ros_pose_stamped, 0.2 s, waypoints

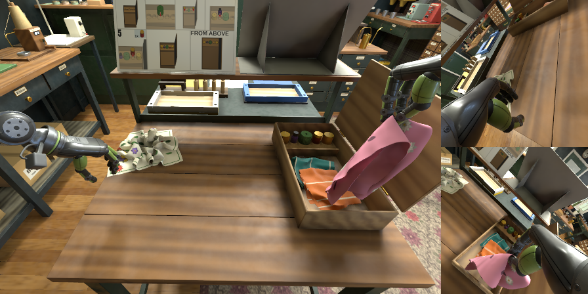R 451 -321 328, 1 1 -100, 99 17 1, 0, tips 13 33 123, 21 47 125, 7 48 126, -13 47 122, -28 49 109. L 496 338 109, 1 0 -100, -66 75 0, 36, tips 15 -21 124, 21 -72 125, 4 -72 125, -13 -73 122, -28 -74 109. Base. Head 0 40. Camera 108 14 538, 76 -1 -65, 0 -100 1
right_pose: {position: {x: 0.4513, y: -0.3207, z: 0.3282}, orientation: {x: 0.646, y: 0.763, z: 0.007, w: 0.002}}
right_gripper: {position: 0.0000}
right_thumb: {thumb_x: 0.0133, thumb_y: 0.0332, thumb_z: 0.1231}
right_index: {index_x: 0.0213, index_y: 0.0470, index_z: 0.1245}
right_middle: {middle_x: 0.0070, middle_y: 0.0477, middle_z: 0.1258}
right_ring: {ring_x: -0.0128, ring_y: 0.0466, ring_z: 0.1218}
right_little: {little_x: -0.0279, little_y: 0.0492, little_z: 0.1094}
left_pose: {position: {x: 0.4959, y: 0.3382, z: 0.1089}, orientation: {x: -0.351, y: 0.936, z: 0.000, w: 0.006}}
left_gripper: {position: 0.0363}
left_thumb: {thumb_x: 0.0152, thumb_y: -0.0209, thumb_z: 0.1243}
left_index: {index_x: 0.0211, index_y: -0.0720, index_z: 0.1249}
left_middle: {middle_x: 0.0040, middle_y: -0.0724, middle_z: 0.1252}
left_ring: {ring_x: -0.0125, ring_y: -0.0728, ring_z: 0.1217}
left_little: {little_x: -0.0278, little_y: -0.0745, little_z: 0.1090}
base: {forward: 0.0000, left: 0.0000, turn_left: 0.000}
head: {pan: -0.001, tilt: 0.699}

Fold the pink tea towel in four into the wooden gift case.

right_pose: {position: {x: 0.4513, y: -0.3208, z: 0.3284}, orientation: {x: 0.646, y: 0.763, z: 0.007, w: 0.002}}
right_thumb: {thumb_x: 0.0183, thumb_y: 0.0604, thumb_z: 0.1120}
right_index: {index_x: 0.0190, index_y: 0.0316, index_z: 0.1169}
right_middle: {middle_x: 0.0052, middle_y: 0.0383, middle_z: 0.1206}
right_ring: {ring_x: -0.0128, ring_y: 0.0465, ring_z: 0.1218}
right_little: {little_x: -0.0278, little_y: 0.0492, little_z: 0.1094}
left_pose: {position: {x: 0.4958, y: 0.3383, z: 0.1090}, orientation: {x: -0.351, y: 0.936, z: 0.000, w: 0.006}}
left_gripper: {position: 0.0362}
left_thumb: {thumb_x: 0.0149, thumb_y: -0.0206, thumb_z: 0.1240}
left_index: {index_x: 0.0214, index_y: -0.0724, index_z: 0.1247}
left_middle: {middle_x: 0.0041, middle_y: -0.0722, middle_z: 0.1251}
left_ring: {ring_x: -0.0132, ring_y: -0.0728, ring_z: 0.1215}
left_little: {little_x: -0.0277, little_y: -0.0745, little_z: 0.1089}
base: {forward: -0.0001, left: 0.0000, turn_left: 0.000}
